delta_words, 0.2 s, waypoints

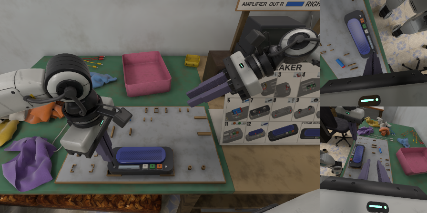R 96 311 344, -77 63 5, 4 -4 100, 26. L -144 401 208, 0 100 0, -19 0 -98, 2. Base. Head -19 45. Camera 524, 0 71 71, 100 0 0

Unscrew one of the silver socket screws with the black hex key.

R right 0 tipnear 1 L cw 28 close 2 B500500500
